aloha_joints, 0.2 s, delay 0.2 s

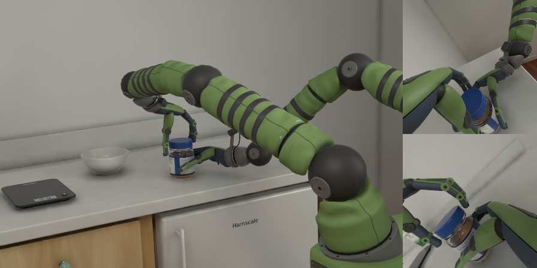R joints -25 70 -2 77 -9 -35 70, 801 250 37, 29 92 -26, 95 -30 0, 80, tips 15 -6 146, 23 88 144, 6 90 144. L joints 11 55 8 44 21 72 -87, 807 250 101, 5 -16 -98, -29 94 -17, 96, tips 15 15 145, 23 -96 144, 6 -95 144. Torso joints 454. Camera -1008 1093 566, 87 -44 -21, -46 -89 -5
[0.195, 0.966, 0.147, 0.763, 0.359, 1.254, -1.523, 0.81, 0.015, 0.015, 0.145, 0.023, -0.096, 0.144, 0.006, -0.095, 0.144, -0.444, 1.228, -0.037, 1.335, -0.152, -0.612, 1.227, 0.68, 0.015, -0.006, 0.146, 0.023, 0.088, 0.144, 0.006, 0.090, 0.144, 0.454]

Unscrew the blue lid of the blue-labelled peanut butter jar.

[0.198, 0.954, 0.146, 0.785, 0.362, 1.238, -1.519, 0.70, 0.015, 0.009, 0.143, 0.023, -0.088, 0.144, 0.006, -0.087, 0.144, -0.444, 1.228, -0.037, 1.335, -0.153, -0.611, 1.228, 0.53, 0.016, 0.024, 0.150, 0.021, 0.062, 0.140, 0.005, 0.075, 0.141, 0.454]
